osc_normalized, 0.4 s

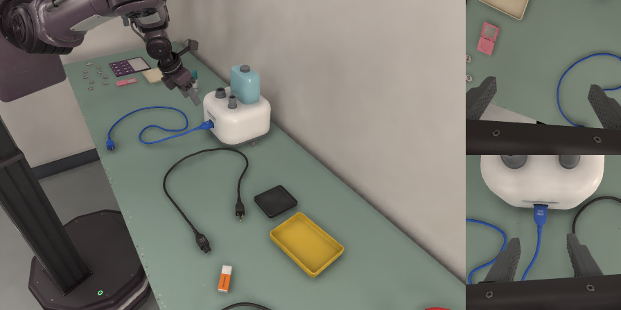R 392 -318 184, 38 -10 -92, -21 -98 2, 55. L 506 83 293, 0 0 -100, 0 -100 0, 110. Base. Camera -208 -1006 706, 58 50 -65, 64 -76 -1

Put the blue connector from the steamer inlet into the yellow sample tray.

[0.017, 0.064, -0.299, -0.049, -0.263, -0.152, 0.01, 0.000, 0.000, 0.000, 0.000, 0.000, 0.000, -1.00, 0.000, 0.000, 0.000]
